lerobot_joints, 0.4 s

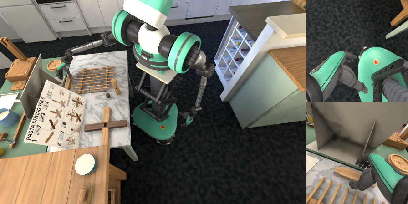R joints -6 51 23 65 70 -42 10, 421 -660 832, 30 31 -90, 71 -71 0, 58, tips 15 10 124, 21 83 126, 4 83 125, -13 84 122, -27 86 109. L joints -44 12 9 71 73 -25 3, -1 282 519, -5 -69 -72, -48 -62 62, 96, tips 15 12 123, 21 -106 124, 4 -106 125, -13 -107 122, -28 -104 102. Torso joints 315. Base. Camera 577 451 1718, -40 -35 -85, -62 78 -3
{"right_j1.pos": -6.3, "right_j2.pos": 51.1, "right_j3.pos": 23.4, "right_j4.pos": 64.9, "right_j5.pos": 70.4, "right_j6.pos": -42.3, "right_j7.pos": 10.1, "right_grip.pos": 60, "right_thumb_x.pos": 14.9, "right_thumb_y.pos": 10.0, "right_thumb_z.pos": 124.0, "right_index_x.pos": 21.4, "right_index_y.pos": 82.8, "right_index_z.pos": 125.7, "right_middle_x.pos": 4.0, "right_middle_y.pos": 83.1, "right_middle_z.pos": 125.1, "right_ring_x.pos": -12.6, "right_ring_y.pos": 83.7, "right_ring_z.pos": 121.7, "right_little_x.pos": -27.1, "right_little_y.pos": 86.3, "right_little_z.pos": 109.1, "left_j1.pos": -44.2, "left_j2.pos": 11.8, "left_j3.pos": 8.8, "left_j4.pos": 70.9, "left_j5.pos": 72.6, "left_j6.pos": -24.7, "left_j7.pos": 2.8, "left_grip.pos": 100, "left_thumb_x.pos": 15.1, "left_thumb_y.pos": 12.0, "left_thumb_z.pos": 123.1, "left_index_x.pos": 21.1, "left_index_y.pos": -105.7, "left_index_z.pos": 124.2, "left_middle_x.pos": 4.0, "left_middle_y.pos": -106.2, "left_middle_z.pos": 125.3, "left_ring_x.pos": -12.5, "left_ring_y.pos": -106.9, "left_ring_z.pos": 121.6, "left_little_x.pos": -28.1, "left_little_y.pos": -104.4, "left_little_z.pos": 102.2, "t1.pos": 315.3, "forward.pos": 0.0, "left.pos": 0.0, "turn_left.pos": 0.0}

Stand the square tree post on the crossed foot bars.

{"right_j1.pos": 0.5, "right_j2.pos": 48.0, "right_j3.pos": 19.1, "right_j4.pos": 56.0, "right_j5.pos": 72.4, "right_j6.pos": -39.1, "right_j7.pos": 1.6, "right_grip.pos": 60, "right_thumb_x.pos": 14.8, "right_thumb_y.pos": 10.0, "right_thumb_z.pos": 124.0, "right_index_x.pos": 21.4, "right_index_y.pos": 82.9, "right_index_z.pos": 125.7, "right_middle_x.pos": 4.1, "right_middle_y.pos": 83.2, "right_middle_z.pos": 125.1, "right_ring_x.pos": -12.6, "right_ring_y.pos": 83.6, "right_ring_z.pos": 121.7, "right_little_x.pos": -27.1, "right_little_y.pos": 86.2, "right_little_z.pos": 109.1, "left_j1.pos": -44.2, "left_j2.pos": 11.8, "left_j3.pos": 8.8, "left_j4.pos": 70.9, "left_j5.pos": 72.7, "left_j6.pos": -24.7, "left_j7.pos": 2.7, "left_grip.pos": 100, "left_thumb_x.pos": 15.0, "left_thumb_y.pos": 12.0, "left_thumb_z.pos": 123.1, "left_index_x.pos": 21.1, "left_index_y.pos": -105.6, "left_index_z.pos": 124.2, "left_middle_x.pos": 4.0, "left_middle_y.pos": -106.2, "left_middle_z.pos": 125.3, "left_ring_x.pos": -12.6, "left_ring_y.pos": -106.9, "left_ring_z.pos": 121.5, "left_little_x.pos": -28.1, "left_little_y.pos": -104.4, "left_little_z.pos": 102.2, "t1.pos": 315.3, "forward.pos": 0.0, "left.pos": 0.0, "turn_left.pos": 0.0}
